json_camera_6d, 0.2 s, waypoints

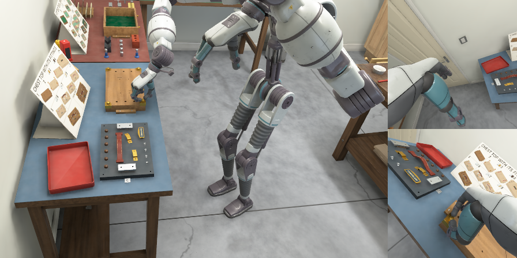R -267 -149 1774, -12 75 65, -86 25 -44, 3, tips 24 40 134, 28 71 136, 9 56 79. L 62 -170 979, -10 76 64, 86 -26 44, 119, tips 21 14 152, 30 -130 154, 6 -130 154. Base. Camera 1906, 10 -76 -64
{"right": {"position": [-0.267, -0.149, 1.774], "rotation": [0.492, 0.614, -0.617, -0.862, 0.245, -0.443], "gripper": 0.003, "thumb": [0.024, 0.040, 0.134], "index": [0.028, 0.071, 0.136], "middle": [0.009, 0.056, 0.079]}, "left": {"position": [0.062, -0.170, 0.979], "rotation": [-0.507, -0.593, 0.626, 0.856, -0.264, 0.444], "gripper": 0.119, "thumb": [0.021, 0.014, 0.152], "index": [0.030, -0.130, 0.154], "middle": [0.006, -0.130, 0.154]}, "base": [0.000, 0.000, 0.000]}

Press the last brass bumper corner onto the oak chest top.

{"right": {"position": [-0.268, -0.143, 1.779], "rotation": [0.502, 0.606, -0.618, -0.858, 0.256, -0.446], "gripper": 0.000, "thumb": [0.026, 0.051, 0.129], "index": [0.029, 0.061, 0.130], "middle": [0.009, 0.055, 0.080]}, "left": {"position": [0.062, -0.169, 0.978], "rotation": [-0.507, -0.593, 0.626, 0.856, -0.264, 0.444], "gripper": 0.119, "thumb": [0.021, 0.014, 0.152], "index": [0.030, -0.130, 0.154], "middle": [0.006, -0.130, 0.154]}, "base": [0.000, 0.000, 0.000]}
